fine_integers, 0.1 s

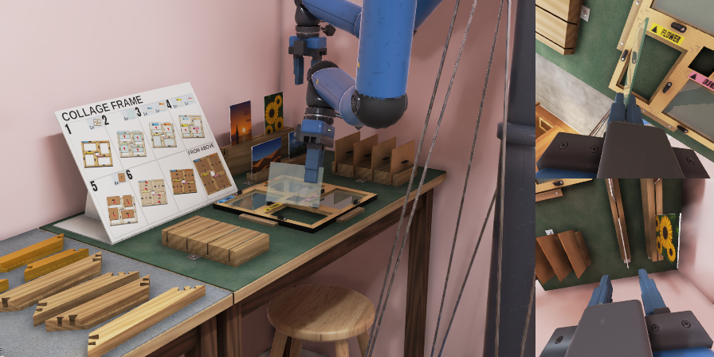R 627 -349 229, 1 0 -100, 100 0 1, 43. L 344 56 103, -8 33 -94, 22 -92 -34, 6. Base. Camera -549 1426 614, 57 -77 -30, -81 -59 -1
62726,-34944,22856,22193,22177,53,4331,34395,5577,10334,-27779,-3223,551,570,0,0,0

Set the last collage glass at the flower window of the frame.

62710,-34872,22887,22191,22176,52,4331,34482,5398,9371,-27803,-3091,511,70,3,-7,-3
